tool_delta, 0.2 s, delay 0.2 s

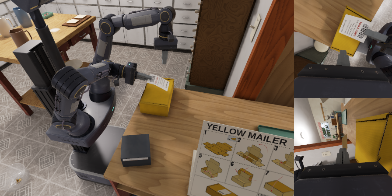R -17 537 693, 96 19 -21, -18 98 5, 0. L 67 495 775, -4 99 -16, -100 -6 -8, 0. Base. Camera 710, -4 70 71, 100 5 0

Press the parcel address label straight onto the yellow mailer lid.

R499536505497500501501 L532503534503493499500 B500500500
